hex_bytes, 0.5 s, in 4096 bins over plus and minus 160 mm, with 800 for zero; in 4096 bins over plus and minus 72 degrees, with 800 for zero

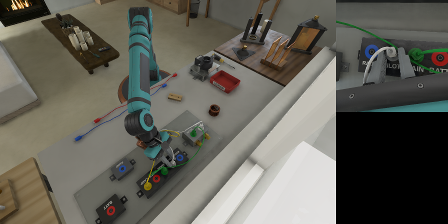R 1 669 274, 50 81 -30, -52 0 -85, 23. Camera 1533, -1 78 62, 100 1 0

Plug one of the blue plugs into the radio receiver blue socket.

8587CE47D79283A709CF8
